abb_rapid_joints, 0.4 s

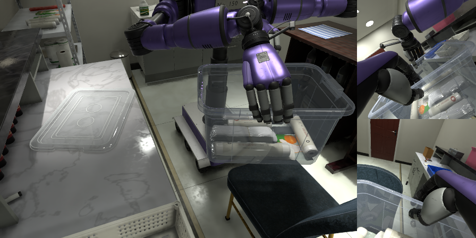R joints 91 39 -74 92 46 -77 83, 997 -285 1079, 27 22 -94, 89 -43 15, 5, tips 26 66 217, 36 104 220, 8 92 217, -22 94 213, -48 109 191. L joints 100 9 -90 123 27 -90 91, 654 -170 1085, 47 -18 -86, -79 35 -50, 9, tips 27 -69 217, 37 -103 219, 7 -104 218, -22 -107 212, -48 -106 191. Torso joints 402. Camera 1514 -821 1565, -76 25 -60, 33 94 -3
T_ROB_R: MoveAbsJ [91.2,38.8,-74.0,91.5,46.0,-76.8,82.6], vmax, fine, tool0;
T_ROB_R: g_MoveTo 5.0;
T_ROB_R: Set_thumb [26.4,66.4,217.0];
T_ROB_R: Set_index [36.3,103.5,219.7];
T_ROB_R: Set_middle [7.5,91.6,217.4];
T_ROB_R: Set_ring [-21.6,94.1,213.0];
T_ROB_R: Set_little [-47.7,109.3,191.0];
T_ROB_L: MoveAbsJ [100.0,9.3,-89.9,122.8,27.5,-89.9,91.0], vmax, fine, tool0;
T_ROB_L: g_MoveTo 8.5;
T_ROB_L: Set_thumb [26.7,-68.8,217.2];
T_ROB_L: Set_index [37.0,-103.1,218.7];
T_ROB_L: Set_middle [7.0,-104.0,218.5];
T_ROB_L: Set_ring [-22.1,-107.0,212.5];
T_ROB_L: Set_little [-48.1,-106.1,190.6];
Set_torso [401.9];

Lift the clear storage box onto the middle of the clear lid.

T_ROB_R: MoveAbsJ [95.0,47.9,-71.8,99.9,49.3,-87.8,86.5], vmax, fine, tool0;
T_ROB_R: g_MoveTo 0.0;
T_ROB_R: Set_thumb [29.5,91.4,208.0];
T_ROB_R: Set_index [36.0,85.3,213.8];
T_ROB_R: Set_middle [7.3,88.8,216.0];
T_ROB_R: Set_little [-46.6,106.6,190.3];
T_ROB_L: MoveAbsJ [103.0,8.7,-84.5,122.3,33.6,-81.9,85.4], vmax, fine, tool0;
T_ROB_L: g_MoveTo 0.0;
T_ROB_L: Set_thumb [29.5,-94.7,207.8];
T_ROB_L: Set_index [35.5,-91.1,214.4];
T_ROB_L: Set_middle [7.2,-98.7,216.2];
T_ROB_L: Set_ring [-21.9,-104.5,211.6];
T_ROB_L: Set_little [-47.5,-104.3,190.1];
Set_torso [403.1];
